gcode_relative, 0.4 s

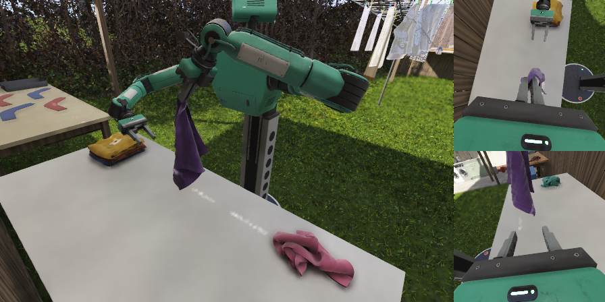R 585 -126 1013, -1 91 -41, 100 1 0, 55. L 583 130 1245, 14 -52 -84, -99 -1 -16, 7. Base. Camera 1053 685 1461, -68 -55 -49, -64 77 3

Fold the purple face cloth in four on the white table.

T1 G91 G1 X-0.1 Y0.9 Z0.1
T2 G91 G1 X0.0 Y0.9 Z-0.1 A0.0 B0.0 C0.0 S7.4
M100 (base) -31.1 81.4 0.1
